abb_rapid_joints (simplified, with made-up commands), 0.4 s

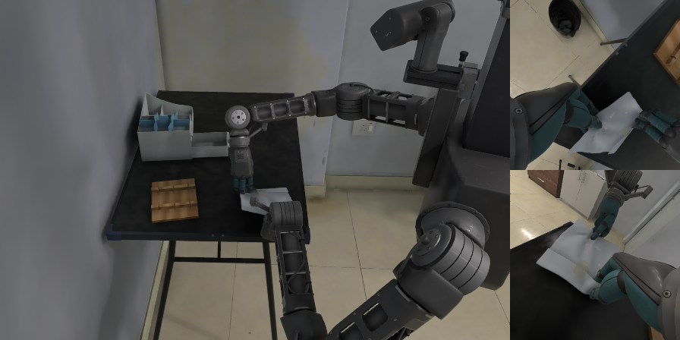R joints 76 29 -83 62 112 -84 -84, 580 -145 801, -2 -9 -100, -41 91 -7, 0, tips 14 44 124, 22 53 126, 1 52 126, -13 47 121. L joints 33 31 -53 118 46 -69 163, 466 -46 819, 27 -93 -26, -13 -30 94, 0, tips 16 -43 125, 22 -54 127, 3 -48 126, -13 -47 122. Torso joints 234. Base. Camera 175 897 1737, 27 -74 -61, -94 -35 2
T_ROB_R: MoveAbsJ [76.1,29.2,-82.6,62.2,112.2,-83.6,-84.0], v10, fine, tool0;
T_ROB_R: g_MoveTo 0.0;
T_ROB_R: Set_thumb [13.6,44.2,123.8];
T_ROB_R: Set_index [21.9,53.3,126.4];
T_ROB_R: Set_middle [1.3,52.4,126.2];
T_ROB_R: Set_ring [-12.8,46.7,121.2];
T_ROB_L: MoveAbsJ [32.6,30.9,-53.2,117.9,45.8,-69.1,162.6], v10, fine, tool0;
T_ROB_L: g_MoveTo 0.0;
T_ROB_L: Set_thumb [16.2,-43.4,125.4];
T_ROB_L: Set_index [22.1,-54.4,126.9];
T_ROB_L: Set_middle [3.0,-47.6,126.0];
T_ROB_L: Set_ring [-13.0,-46.7,121.7];
Set_torso [234.4];
Set_base [0.0,0.0,0.0];

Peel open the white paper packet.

T_ROB_R: MoveAbsJ [71.2,30.5,-75.5,55.2,121.9,-86.6,-90.3], v80, fine, tool0;
T_ROB_R: Set_thumb [21.5,86.0,96.7];
T_ROB_R: Set_index [18.3,23.8,110.4];
T_ROB_R: Set_middle [5.6,36.6,117.6];
T_ROB_R: Set_ring [-12.8,46.6,121.2];
T_ROB_L: MoveAbsJ [32.5,31.2,-53.1,118.4,45.9,-69.2,162.7], v10, fine, tool0;
T_ROB_L: Set_thumb [22.5,-91.5,95.1];
T_ROB_L: Set_index [17.9,-22.4,109.9];
T_ROB_L: Set_middle [5.7,-33.4,117.0];
T_ROB_L: Set_ring [-12.9,-46.5,121.6];
